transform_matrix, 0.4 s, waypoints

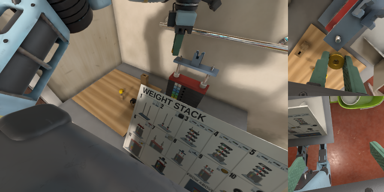R 280 -293 367, -1 0 -100, 0 -100 0, 110. L 579 111 328, 0 2 -100, -94 -33 0, 24. Base. Head 27 48. Camera 174 35 514, 60 30 -74, 45 -89 0
right matrix: 1.000 0.000 -0.005 0.280 0.000 -1.000 0.004 -0.293 -0.005 -0.004 -1.000 0.367; gripper: 0.110
left matrix: 0.334 -0.943 -0.005 0.579 -0.943 -0.334 0.017 0.111 -0.017 -0.001 -1.000 0.328; gripper: 0.024
base: 0.000 0.000 0.000
head: 0.471 0.838

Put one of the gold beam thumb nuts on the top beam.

right matrix: 1.000 -0.001 0.000 0.280 -0.001 -1.000 0.001 -0.292 0.000 -0.001 -1.000 0.368
left matrix: 0.334 -0.943 0.002 0.582 -0.942 -0.334 0.015 0.110 -0.014 -0.007 -1.000 0.328; gripper: 0.000
head: 0.460 0.826
